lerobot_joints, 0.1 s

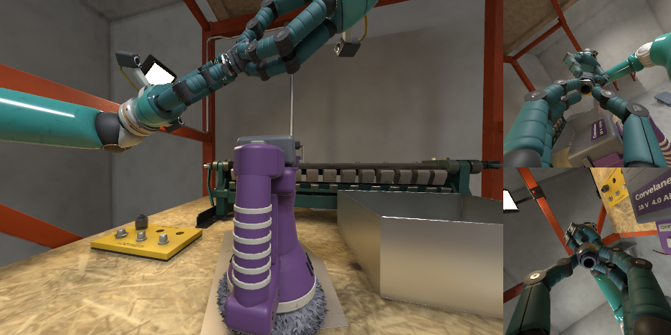R joints 78 62 -30 124 90 -49 -144, 420 6 1254, 35 88 -33, -44 -16 -89, 20, tips 0 -18 144, 12 21 146, -12 16 146. L joints 82 62 -69 90 21 67 132, 437 47 1235, -32 -90 30, -82 11 -56, 15, tips 0 15 144, 12 -17 146, -12 -16 146. Torso joints 478. Base. Camera 198 1 1104, 100 1 -1, 1 -100 0
{"right_j1.pos": 77.6, "right_j2.pos": 61.8, "right_j3.pos": -30.5, "right_j4.pos": 124.5, "right_j5.pos": 89.7, "right_j6.pos": -48.8, "right_j7.pos": -143.6, "right_grip.pos": 16, "right_thumb_x.pos": 0.0, "right_thumb_y.pos": -18.3, "right_thumb_z.pos": 144.3, "right_index_x.pos": 11.5, "right_index_y.pos": 21.0, "right_index_z.pos": 146.2, "right_middle_x.pos": -11.5, "right_middle_y.pos": 15.8, "right_middle_z.pos": 145.5, "left_j1.pos": 81.6, "left_j2.pos": 62.5, "left_j3.pos": -69.3, "left_j4.pos": 89.9, "left_j5.pos": 20.6, "left_j6.pos": 67.5, "left_j7.pos": 131.9, "left_grip.pos": 12, "left_thumb_x.pos": 0.0, "left_thumb_y.pos": 15.1, "left_thumb_z.pos": 143.9, "left_index_x.pos": 11.5, "left_index_y.pos": -17.4, "left_index_z.pos": 145.8, "left_middle_x.pos": -11.5, "left_middle_y.pos": -15.6, "left_middle_z.pos": 145.7, "t1.pos": 478.5, "forward.pos": 0.0, "left.pos": 0.0, "turn_left.pos": 0.0}

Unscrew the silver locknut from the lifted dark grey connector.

{"right_j1.pos": 77.6, "right_j2.pos": 61.6, "right_j3.pos": -30.6, "right_j4.pos": 124.5, "right_j5.pos": 89.6, "right_j6.pos": -48.8, "right_j7.pos": -143.2, "right_grip.pos": 4, "right_thumb_x.pos": 0.0, "right_thumb_y.pos": 5.0, "right_thumb_z.pos": 133.8, "right_index_x.pos": 11.5, "right_index_y.pos": -2.2, "right_index_z.pos": 136.5, "right_middle_x.pos": -11.5, "right_middle_y.pos": 2.8, "right_middle_z.pos": 140.5, "left_j1.pos": 81.7, "left_j2.pos": 62.3, "left_j3.pos": -69.2, "left_j4.pos": 90.1, "left_j5.pos": 20.5, "left_j6.pos": 67.4, "left_j7.pos": 131.5, "left_grip.pos": 26, "left_thumb_x.pos": 0.0, "left_thumb_y.pos": 26.8, "left_thumb_z.pos": 145.9, "left_index_x.pos": 11.5, "left_index_y.pos": -25.6, "left_index_z.pos": 146.9, "left_middle_x.pos": -11.5, "left_middle_y.pos": -25.3, "left_middle_z.pos": 146.7, "t1.pos": 478.5, "forward.pos": 0.1, "left.pos": 0.0, "turn_left.pos": 0.0}
